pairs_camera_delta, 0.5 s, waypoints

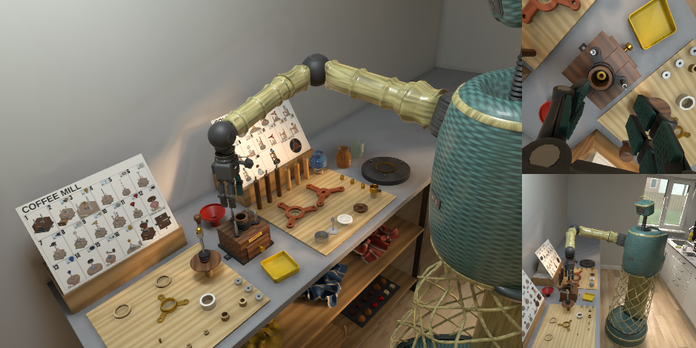R -97 77 1298, 10 85 53, -30 53 -80, 61. Base. Camera 968, -11 -85 -52

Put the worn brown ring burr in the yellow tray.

position x=+19 y=+24 z=+35 rotation rx=+0.2 ry=+0.4 rz=-0.5
